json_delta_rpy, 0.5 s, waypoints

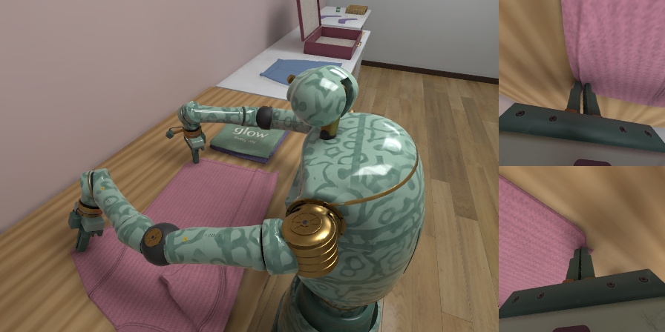R 638 -209 15, 0 1 -100, 74 -67 -1, 2. L 738 288 17, 24 41 -88, -87 49 -1, 7. Base. Camera 103 625 725, 27 -75 -61, -94 -35 2

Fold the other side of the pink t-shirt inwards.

{"right": {"position": {"x": -0.4, "y": 0.5, "z": 0.2}, "rotation": {"roll": 0.0, "pitch": 0.1, "yaw": 1.0}, "grip": 0.00}, "left": {"position": {"x": -1.1, "y": 0.9, "z": 3.2}, "rotation": {"roll": -0.2, "pitch": 0.7, "yaw": 0.0}, "grip": 0.07}, "base": {"forward": 0.0, "left": -0.1, "turn_left": 0.0}}
